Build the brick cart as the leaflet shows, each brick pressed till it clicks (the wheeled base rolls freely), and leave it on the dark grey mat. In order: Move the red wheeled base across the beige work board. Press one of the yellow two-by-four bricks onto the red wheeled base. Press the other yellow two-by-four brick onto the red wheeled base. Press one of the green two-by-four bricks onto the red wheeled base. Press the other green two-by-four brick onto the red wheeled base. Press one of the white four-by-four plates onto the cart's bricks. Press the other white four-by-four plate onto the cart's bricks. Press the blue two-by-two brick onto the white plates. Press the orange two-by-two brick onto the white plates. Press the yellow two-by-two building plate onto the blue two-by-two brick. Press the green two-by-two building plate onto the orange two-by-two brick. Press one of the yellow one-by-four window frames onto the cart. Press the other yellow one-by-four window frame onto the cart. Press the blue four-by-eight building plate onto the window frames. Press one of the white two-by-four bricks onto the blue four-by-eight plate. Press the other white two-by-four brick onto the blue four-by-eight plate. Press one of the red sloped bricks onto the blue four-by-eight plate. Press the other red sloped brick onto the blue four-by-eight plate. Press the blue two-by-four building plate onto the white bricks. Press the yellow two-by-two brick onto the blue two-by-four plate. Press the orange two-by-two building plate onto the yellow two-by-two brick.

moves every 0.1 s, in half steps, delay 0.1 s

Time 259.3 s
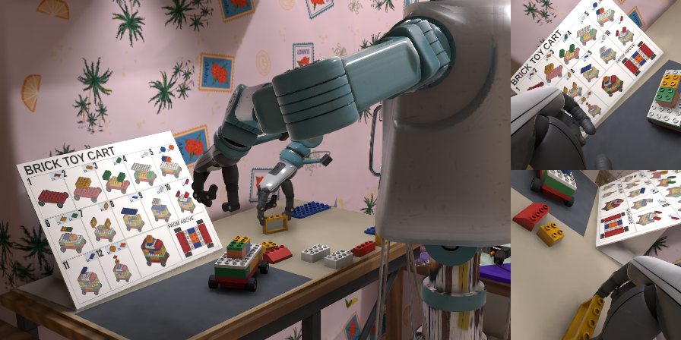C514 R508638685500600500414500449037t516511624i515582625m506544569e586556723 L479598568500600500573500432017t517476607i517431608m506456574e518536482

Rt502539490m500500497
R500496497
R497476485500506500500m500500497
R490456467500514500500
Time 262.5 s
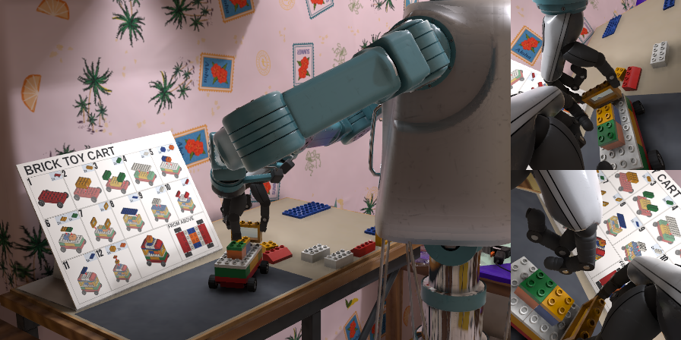C514 R491621620501600501403501524037t518511624i513582625m506545563e552577677 L487619595500600500509500400028t516483607i516424608m506456574e501550502

L502536504
Rt500539490 L500530500
L501522498500500500500
L501512498
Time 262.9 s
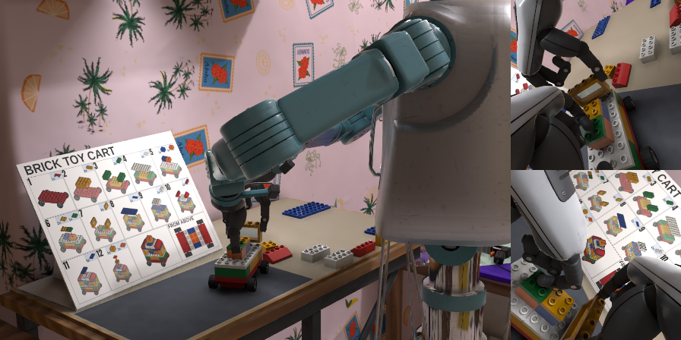C514 R491621620501600500403501524038t517511624i513582625m506545563e552577677 L487626595500600500504500400028t516483607i516424608m506456574e500553505

hold
hold
L498506499
L500508500
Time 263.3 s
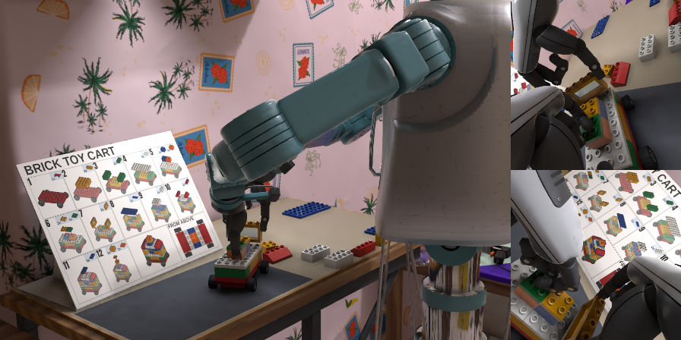C514 R491621620501600500403501524037t516511624i513582625m506545563e552577677 L487627595500600500504500400028t516483607i516424607m506456574e500554505

hold
Li500499501
Rt500539490
L500506497
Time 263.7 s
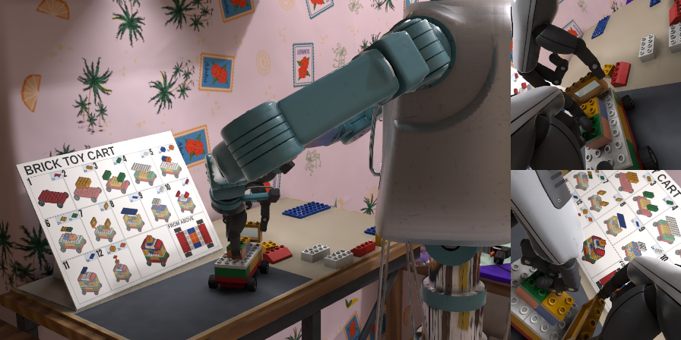C514 R491621620501600500403501524037t516511624i513582625m506545563e552577677 L487627596500600501504501400027t516483607i516424607m506456574e500554506

Li499498502
R499500502500498503500
R498500503503494505500
R499504502505492504500
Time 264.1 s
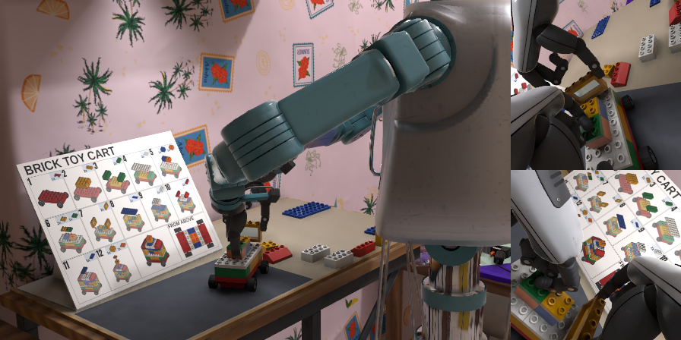C514 R491621620500600501403499523037t514511624i513582625m506545563e552577677 L487627595500600501504501400028t516483607i516424607m506456574e500554505

R498508499503496502500
R498508499
hold
R500504500
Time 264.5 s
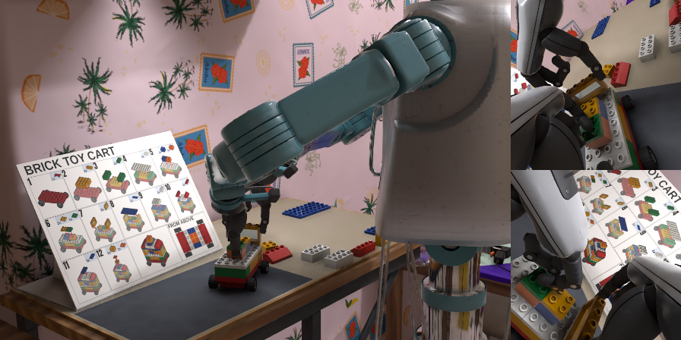C514 R491622620498600503402497520037t514511624i513582625m506545563e553577678 L487627595500600501504501400028t516483607i516424607m506456574e500554505

R499506502
R499510502 Li499498502
R499518502
R500524500
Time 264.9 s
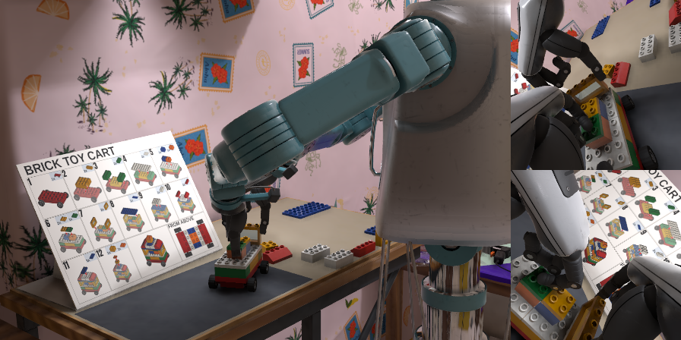C514 R491623620498600503402497520038t513511624i513582625m506545563e553577678 L487627595500600501504501400028t516483607i516424607m506456574e500554505

R502532501e504504501
R502532501t505540491 Li499497502
hold
R503524502
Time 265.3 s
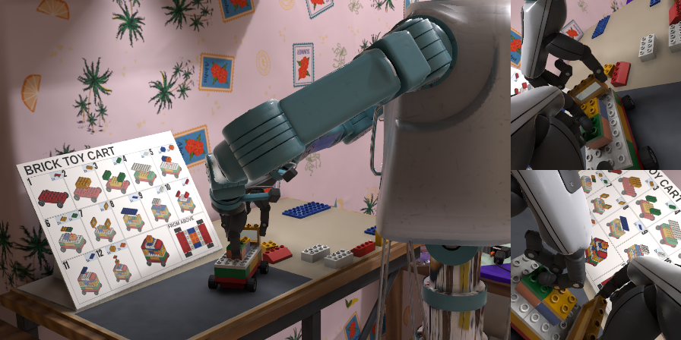C514 R490624620497600503402497520038t512510624i513582625m506545563e553577678 L487627595499600501504501400028t516483607i516424607m506456574e500554505

R503504502
R503498502
hold
hold
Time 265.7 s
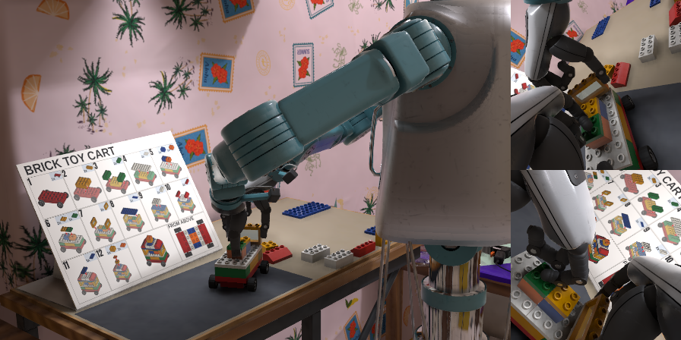C514 R491625620498600503402497520038t513510624i513581625m506545563e553577678 L487627596500600501504501400028t516483607i516424607m506456574e500554505

hold
R500502500
R500506500
R498510499
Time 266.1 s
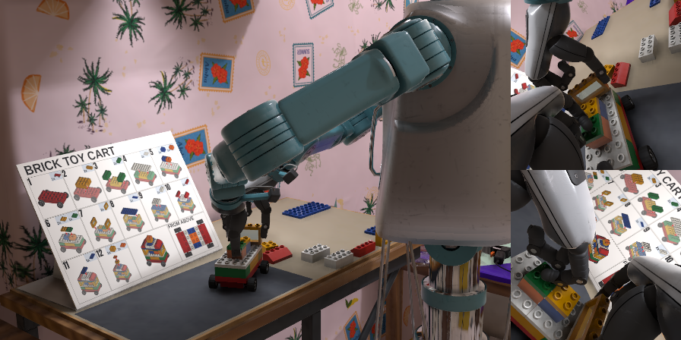C514 R491625620498600503402497520038t513510624i513581625m506545563e553577678 L487627595500600501504501400028t516483607i516423607m506456574e500554505

R500500500 L500500500500500500500
hold
hold
hold
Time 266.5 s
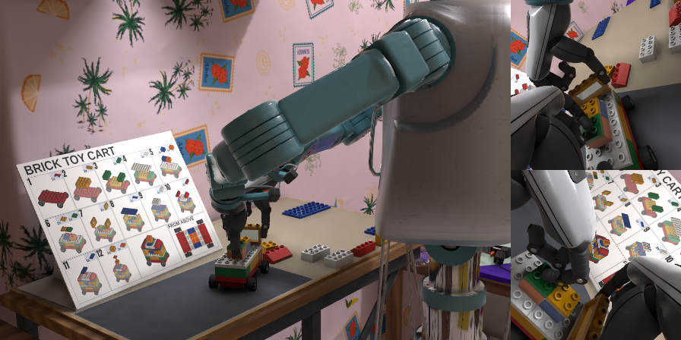C514 R491625620498600503402497520038t513510624i513581625m506545563e553577678 L487627595500600501504501400028t516483607i516423608m506456574e501554505

hold
hold
Rt502535493i505467493 Li500499500
Rt501515499i502486499
Rt500499500i500501500 Li500500499
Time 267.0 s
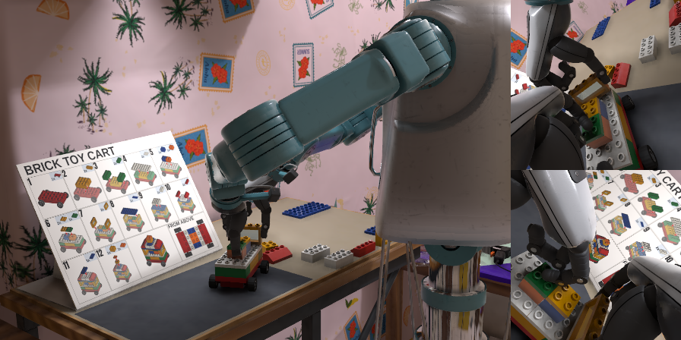C514 R491625620498600503402497520038t513510624i513582625m506545563e553577678 L487627595500600501504501400029t516483607i516422608m506456574e501554505

Rt500499500i500501500
Rt500499500i500502500 Li500501500
Rt500499500i500502500
Rt500496500i500504500m500500501
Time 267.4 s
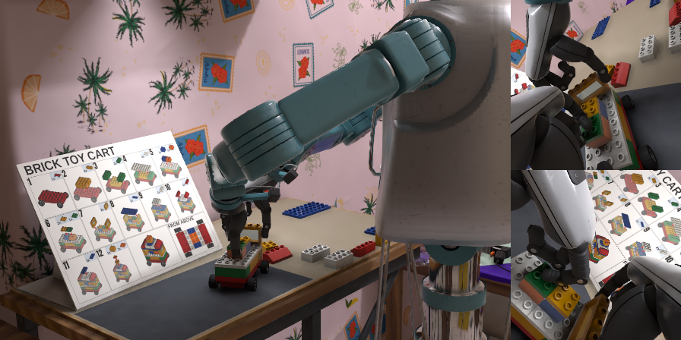C514 R491625620498600503402497520042t513507624i513584625m506545563e553577678 L487627595500600501504501400028t516483607i516423608m506456574e500554505

Rt501492500i501509500m500499505
Rt501494500i501507500m500499506 Li500501500
Rt502498500i502503500m500500506
Rm500500506
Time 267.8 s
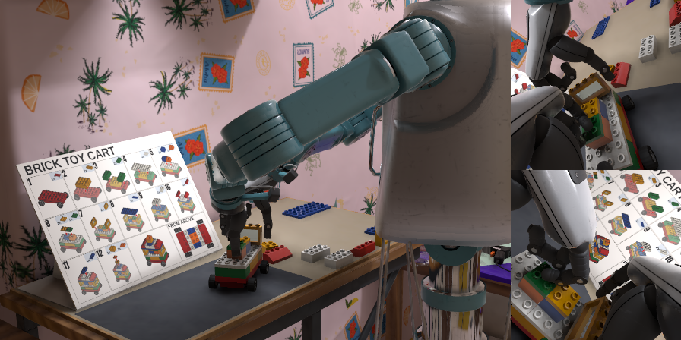C514 R491625620498600503402497520052t514501624i514592625m506544568e553577678 L487627595500600501504501400028t516483607i516423608m506456574e500554505

Rm500500505
Rm500500504
hold
hold
R498486499m500500501
